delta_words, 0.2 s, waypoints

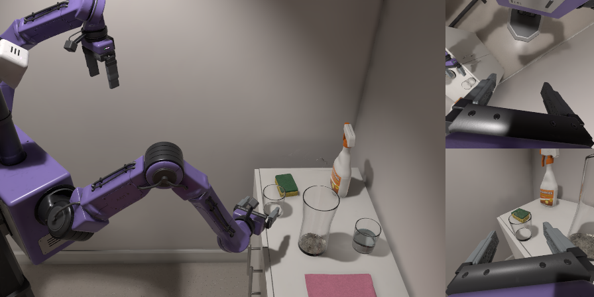R 121 1000 980, 46 26 85, 88 0 -47, 94. L -352 605 1122, 0 100 0, -71 0 70, 94. Camera 1126, 0 61 79, 100 0 0

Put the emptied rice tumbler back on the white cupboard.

done
